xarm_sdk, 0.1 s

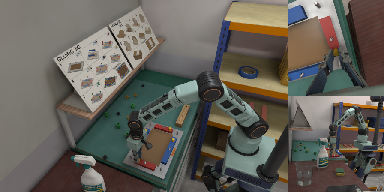R 515 241 68, 1 0 -100, 6 100 0, 16. Base. Camera 186 829 1010, 34 -71 -62, -91 -41 -3
arm.set_servo_cartesian([514.7, 240.8, 68.1, 179.9, 0.4, 176.6])
arm.set_gripper_position(101)
base.move(0.0, 0.0, 0.0)

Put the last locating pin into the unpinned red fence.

arm.set_servo_cartesian([514.7, 240.8, 64.1, 179.9, -0.1, 176.6])
arm.set_gripper_position(256)
base.move(-0.1, 0.2, 0.0)
